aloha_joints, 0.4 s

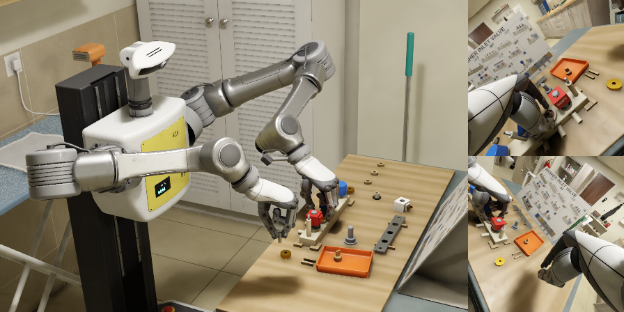R joints 115 88 -101 126 90 -48 39, 599 -264 140, 3 2 -100, 89 45 4, 0, tips 17 39 134, 18 58 135, 7 48 68, -11 46 60. L joints 108 45 -94 124 61 -71 102, 597 -23 60, 5 -1 -100, -99 15 -5, 12, tips 15 -30 134, 16 -70 136, 7 -47 81, -11 -44 72. Torso joints 534. Base. Camera 1184 -1476 954, -45 79 -42, 88 47 -6
[1.883, 0.783, -1.637, 2.156, 1.071, -1.246, 1.783, 0.12, 0.015, -0.030, 0.134, 0.016, -0.070, 0.136, 0.007, -0.047, 0.081, -0.011, -0.044, 0.072, 1.999, 1.536, -1.754, 2.193, 1.575, -0.842, 0.673, 0.00, 0.017, 0.039, 0.134, 0.018, 0.058, 0.135, 0.007, 0.048, 0.068, -0.011, 0.046, 0.060, 0.534, 0.000, 0.000, 0.000]

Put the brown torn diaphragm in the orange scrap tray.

[1.883, 0.786, -1.636, 2.158, 1.073, -1.246, 1.782, 0.12, 0.015, -0.030, 0.134, 0.016, -0.071, 0.136, 0.007, -0.047, 0.081, -0.010, -0.044, 0.071, 1.999, 1.533, -1.754, 2.195, 1.571, -0.842, 0.680, 0.00, 0.017, 0.049, 0.130, 0.019, 0.048, 0.132, 0.007, 0.048, 0.068, -0.011, 0.046, 0.061, 0.534, 0.000, 0.000, 0.000]
